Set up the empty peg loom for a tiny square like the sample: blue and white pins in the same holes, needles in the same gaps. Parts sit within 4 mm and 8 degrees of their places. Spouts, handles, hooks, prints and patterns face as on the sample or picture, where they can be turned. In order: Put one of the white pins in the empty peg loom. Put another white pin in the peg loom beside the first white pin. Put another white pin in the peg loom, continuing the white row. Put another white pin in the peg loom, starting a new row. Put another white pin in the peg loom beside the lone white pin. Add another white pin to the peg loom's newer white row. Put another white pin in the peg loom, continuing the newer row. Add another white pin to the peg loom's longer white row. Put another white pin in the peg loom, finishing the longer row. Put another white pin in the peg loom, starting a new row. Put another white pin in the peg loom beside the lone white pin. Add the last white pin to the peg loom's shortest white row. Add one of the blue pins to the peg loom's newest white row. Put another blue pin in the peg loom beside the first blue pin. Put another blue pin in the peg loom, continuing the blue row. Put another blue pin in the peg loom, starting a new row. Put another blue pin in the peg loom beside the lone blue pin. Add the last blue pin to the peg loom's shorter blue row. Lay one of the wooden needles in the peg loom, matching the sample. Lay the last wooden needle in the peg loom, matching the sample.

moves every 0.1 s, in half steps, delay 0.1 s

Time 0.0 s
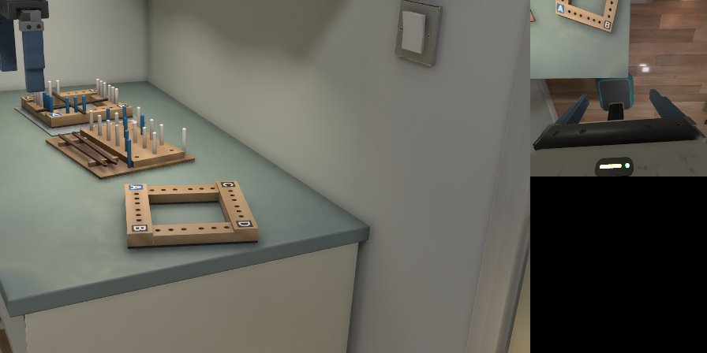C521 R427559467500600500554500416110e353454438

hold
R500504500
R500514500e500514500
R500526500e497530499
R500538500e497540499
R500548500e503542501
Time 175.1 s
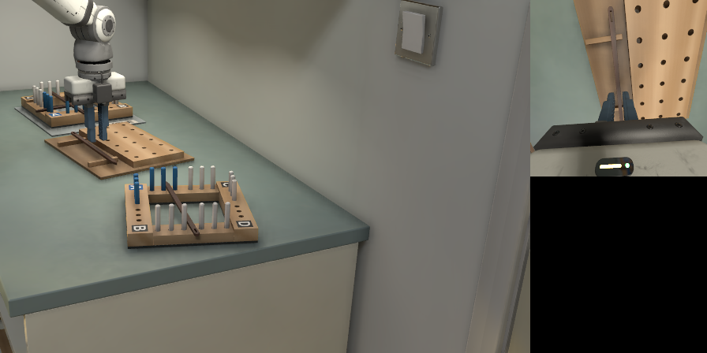C521 R423620587500600500581500558014e390519512

hold
hold
hold
R499510498
R496522498
R497524499
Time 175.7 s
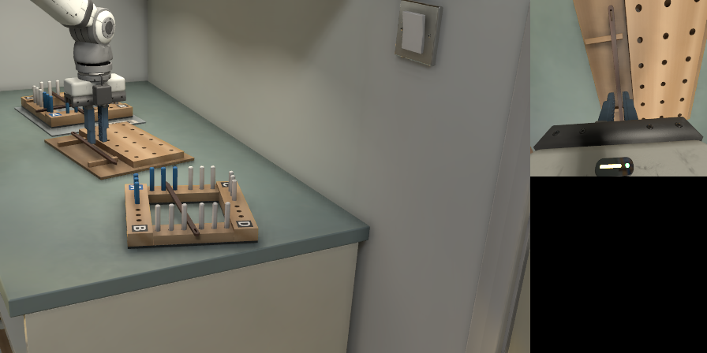C521 R423620587500600500581500558014e390519512

R500520500
R500514500
R500508500500500500486
hold
hold
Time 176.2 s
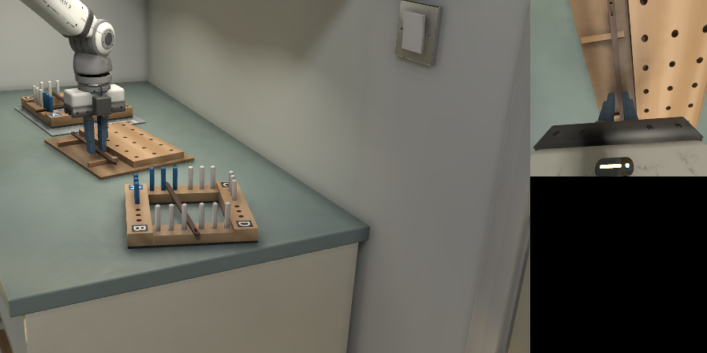C521 R423625587500600500581500558008e390521513

hold
R500498500
R500480500
R501456497
R503432493500498500500
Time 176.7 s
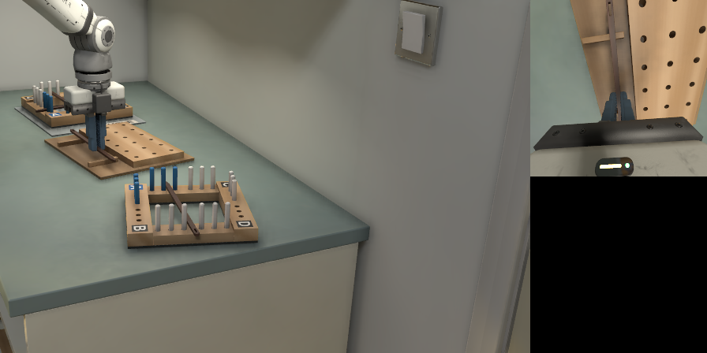C521 R423621587500600500581500558007e390519512

R511422488500492500500
R530440469500482500500
R549466447500472500500
R563486431498464501500
R570496424497458499500
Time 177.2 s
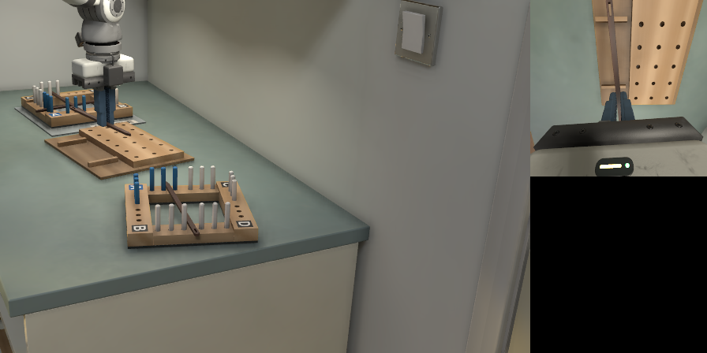C521 R431608578500600501570500571007e391513504

R575500421499456498500
R574500419500458500500
R574500419500458500500
R575500421499456498500
R575498421499456498500
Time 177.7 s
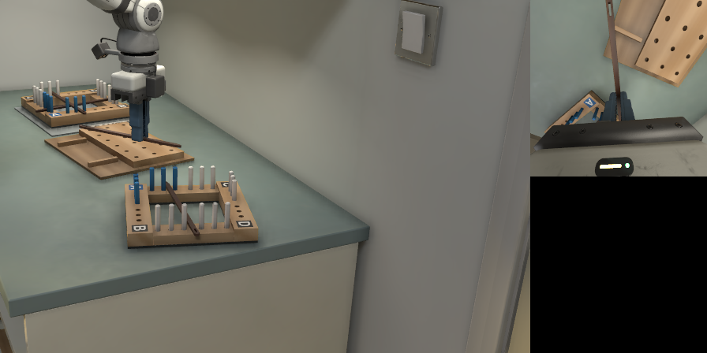C521 R454608555500600500533500595007e400508491

R572498420499456498500
R572500420499456498500
R572500420498458501500
R570502424498460501500
R562508434499464498500
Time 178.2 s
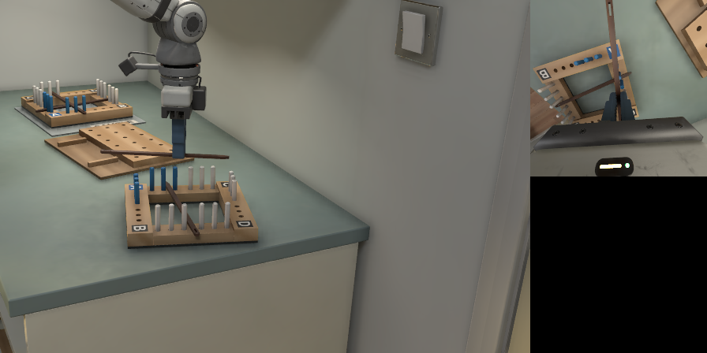C521 R474608533499600500493500600007e409508483

R541516457499474498500
R523522476500486500500
R508518490
R501510497
hold
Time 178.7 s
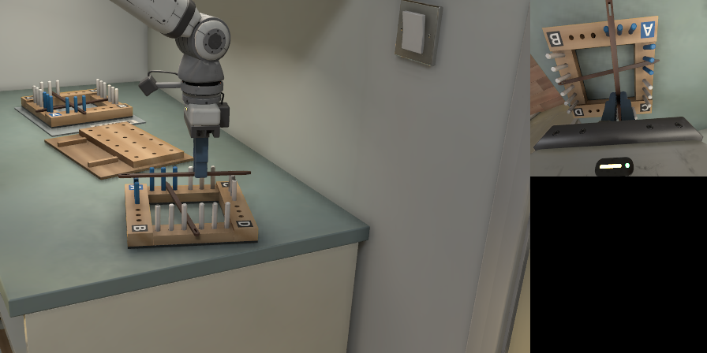C521 R480612527500600500480500598007e413510481

hold
hold
R500502500
R502508499
R502518499
R500524500
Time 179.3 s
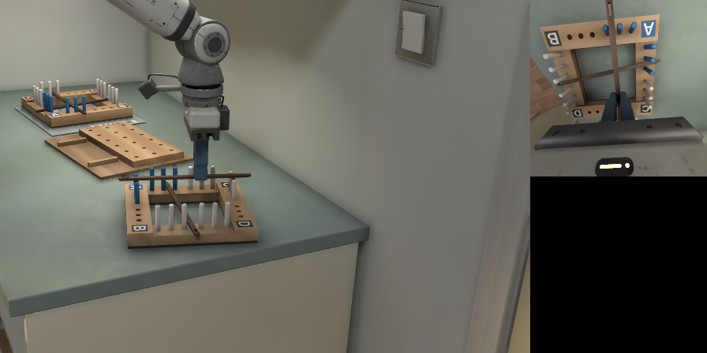C521 R480615527500600500480500598007e413511481

R500526500
R500528500
R500528500
R500524500
R500516500
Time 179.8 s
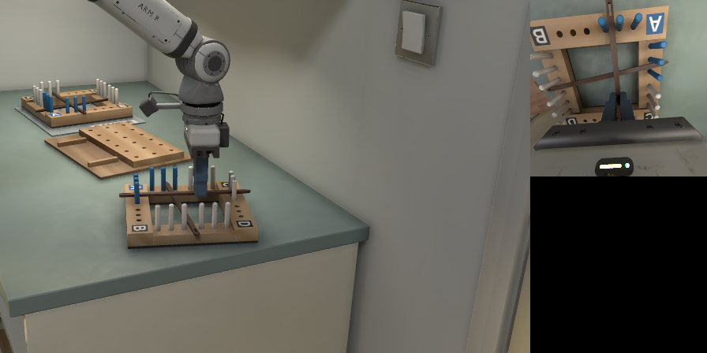C521 R480621527500600500480500598007e415513483

R500510500
hold
hold
R500500500
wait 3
R500500500500500500510
R500500500500500500507
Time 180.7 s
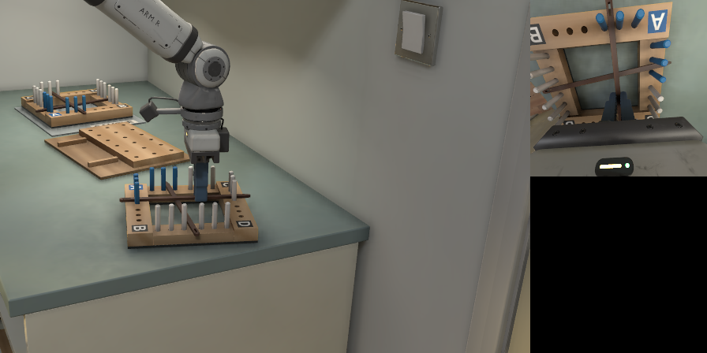C521 R480623527500600500481500598007e416514483

hold
hold
R500498500
R500478500
R499452498
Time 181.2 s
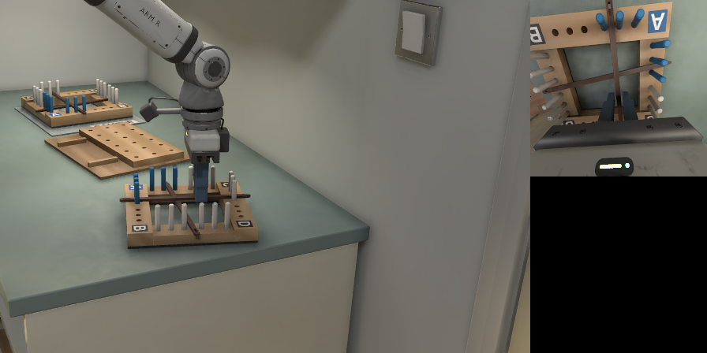C521 R480621527500600500480500598014e416513483

R496428498
R493414497
R480416487
R463426476
R451442468
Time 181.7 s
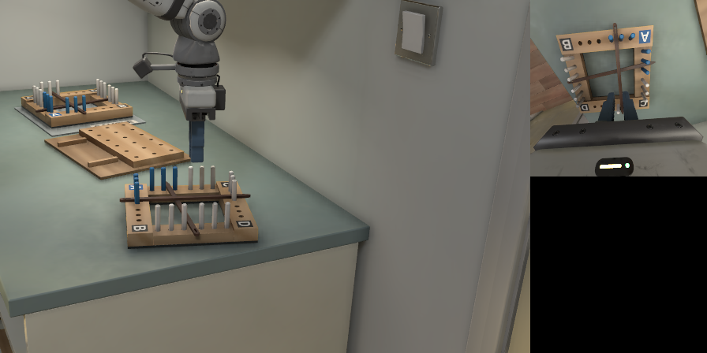C521 R477603525500600500480500598014e409507478

R447458465
R454472470
R469482477
R482490488
hold
